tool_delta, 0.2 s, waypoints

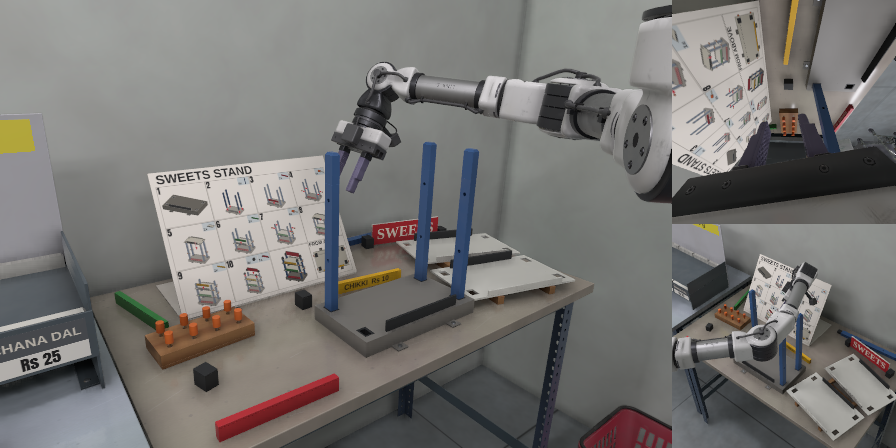R 16 212 934, -39 89 -26, 74 13 -66, 40. Base. Camera 457, 0 31 95, 100 -1 0

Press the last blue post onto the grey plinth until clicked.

R502499501500500500500 B519481489
